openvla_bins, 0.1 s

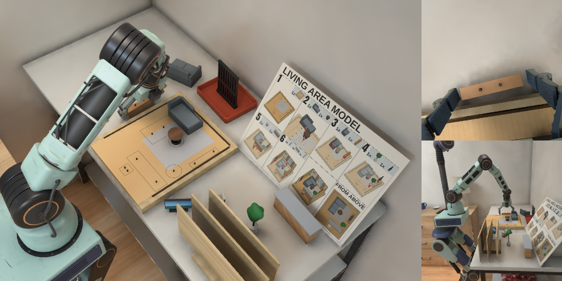R -225 -111 1494, -26 35 90, 74 -52 42, 123. Base. Camera 1143, 1 -61 -79

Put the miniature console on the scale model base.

128 128 129 128 128 128 227 128 128 128
